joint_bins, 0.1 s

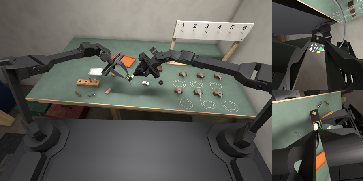R joints 51 14 88 45 41 29, 335 20 194, 5 79 -61, 3 61 79, 5. L joints 33 21 86 63 80 -137, 343 70 173, -46 -75 -48, 58 -66 48, 24. Camera -131 2 640, 62 2 -78, 3 -100 0

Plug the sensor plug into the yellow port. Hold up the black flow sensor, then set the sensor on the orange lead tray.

129 127 128 127 127 129 3 128 128 128 128 128 128 78
